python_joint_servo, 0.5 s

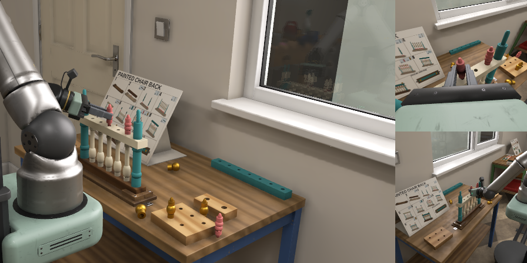R joints -105 39 -45 124 -59 53 142, 386 277 231, 82 -47 -34, -50 -87 0, 20. Torso joints 492. Base. Camera -441 -921 657, 68 66 -31, 71 -70 7
arm.servo_j([-1.825, 0.683, -0.793, 2.161, -1.025, 0.925, 2.485])
arm.gripper.move(0.020)
torso.move(0.492)
base.move(0.000, 0.000, 0.000)

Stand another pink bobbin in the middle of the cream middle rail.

arm.servo_j([-1.817, 0.710, -0.783, 2.161, -1.023, 0.907, 2.506])
arm.gripper.move(0.000)
